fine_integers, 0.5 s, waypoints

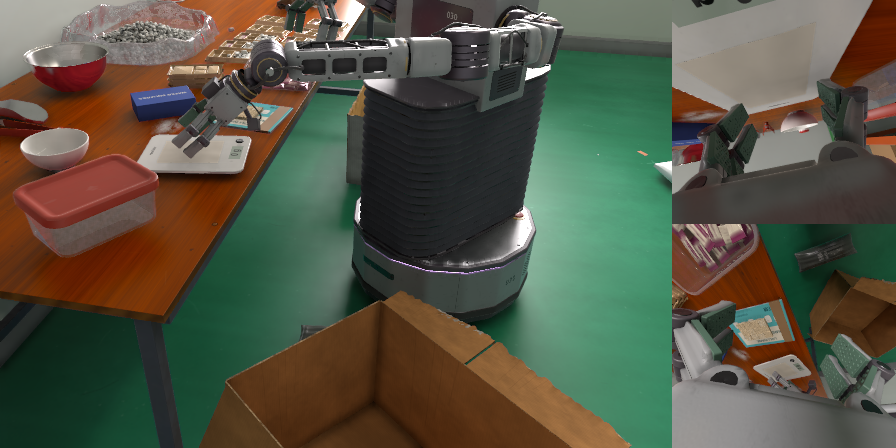R 506 -61 917, 30 0 -95, 0 100 0, 112. L 884 22 800, 61 -44 -66, 57 82 -1, 87. Camera 1419 1137 1359, -54 -64 -54, -77 64 1
50566,-6120,91697,-17,28356,6,11189,88443,2240,79983,6923,22050,-3242,8735

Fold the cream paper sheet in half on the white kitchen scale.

50522,-6099,91716,-23,28357,16,11194,89166,2018,79864,7413,21819,-3420,8737
